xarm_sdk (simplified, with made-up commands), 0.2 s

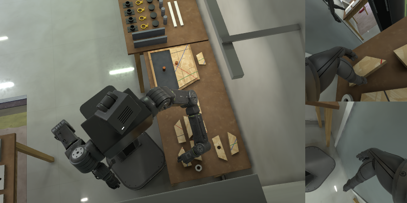R 130 -197 92, -32 0 -95, 95 0 -32, 81, tips 13 -10 103, 18 89 104, 3 90 105, -11 90 102, -24 88 86. L 320 217 39, 0 0 -100, 26 97 0, 63, tips 13 -1 105, 20 -77 105, 6 -77 105, -8 -33 55, -18 -33 50. Base. Camera 412 -76 1645, -30 23 -93, 65 76 -3
right.set_servo_cartesian([130.0, -196.8, 92.2, -161.2, 0.1, 89.9])
right.set_gripper_position(850)
right.move_thumb(12.6, -10.4, 103.3)
right.move_index(17.7, 89.0, 104.3)
right.move_middle(3.3, 89.7, 105.3)
right.move_ring(-10.5, 90.0, 102.2)
right.move_little(-23.7, 87.9, 85.7)
left.set_servo_cartesian([320.0, 217.2, 39.5, 179.9, -0.3, 165.0])
left.set_gripper_position(666)
left.move_thumb(12.8, -1.3, 104.7)
left.move_index(20.2, -77.2, 105.5)
left.move_middle(5.8, -77.1, 105.4)
left.move_ring(-8.0, -33.3, 55.5)
left.move_little(-18.2, -33.2, 49.8)
base.move(0.0, 0.0, 0.0)

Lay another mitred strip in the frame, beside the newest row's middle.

right.set_servo_cartesian([129.8, -196.8, 92.3, -161.2, 0.1, 89.9])
right.move_index(17.8, 89.0, 104.3)
right.move_middle(3.3, 89.6, 105.3)
right.move_ring(-10.6, 89.9, 102.2)
left.set_servo_cartesian([320.6, 215.8, 36.6, 180.0, -0.1, 164.8])
left.set_gripper_position(668)
left.move_thumb(13.0, -1.0, 104.6)
left.move_index(20.2, -77.4, 105.4)
left.move_middle(5.7, -77.3, 105.4)
left.move_ring(-8.1, -33.3, 54.9)
left.move_little(-18.1, -33.2, 49.8)
base.move(0.0, 0.1, 0.0)
